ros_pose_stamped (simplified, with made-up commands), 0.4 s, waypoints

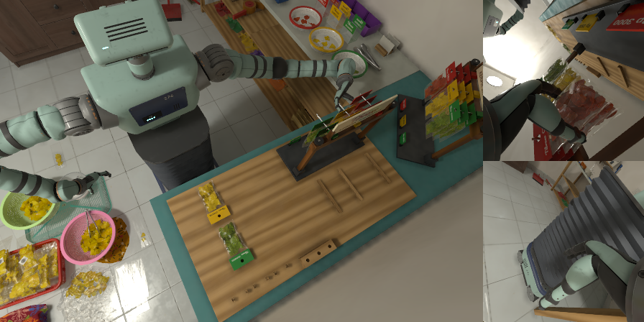R 63 -378 696, 1 0 -100, -50 87 -1, 81, tips 13 -10 103, 18 89 104, 3 90 105. L 407 659 977, 100 -3 -2, 3 100 0, 77, tips 13 5 104, 18 -86 105, 3 -84 106. Base. Camera 663 -43 1749, -33 24 -91, 51 86 4
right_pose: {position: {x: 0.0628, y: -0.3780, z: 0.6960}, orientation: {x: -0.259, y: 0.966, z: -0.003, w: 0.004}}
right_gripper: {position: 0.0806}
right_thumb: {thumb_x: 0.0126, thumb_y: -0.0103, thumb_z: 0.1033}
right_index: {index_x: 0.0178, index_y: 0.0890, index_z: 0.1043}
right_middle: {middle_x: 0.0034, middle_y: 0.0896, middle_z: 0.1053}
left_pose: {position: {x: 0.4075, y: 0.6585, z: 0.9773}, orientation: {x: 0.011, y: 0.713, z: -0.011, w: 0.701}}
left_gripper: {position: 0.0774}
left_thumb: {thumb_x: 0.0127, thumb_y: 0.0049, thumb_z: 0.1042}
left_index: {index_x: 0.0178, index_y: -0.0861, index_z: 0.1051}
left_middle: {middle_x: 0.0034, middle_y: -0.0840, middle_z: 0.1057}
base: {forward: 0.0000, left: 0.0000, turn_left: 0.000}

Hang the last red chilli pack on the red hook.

right_pose: {position: {x: 0.0627, y: -0.3780, z: 0.6959}, orientation: {x: -0.259, y: 0.966, z: -0.003, w: 0.005}}
left_pose: {position: {x: 0.4065, y: 0.6586, z: 0.9738}, orientation: {x: 0.011, y: 0.713, z: -0.011, w: 0.701}}
left_gripper: {position: 0.0624}
left_thumb: {thumb_x: 0.0127, thumb_y: 0.0014, thumb_z: 0.1047}
left_index: {index_x: 0.0178, index_y: -0.0837, index_z: 0.1057}
left_middle: {middle_x: 0.0034, middle_y: -0.0820, middle_z: 0.1057}
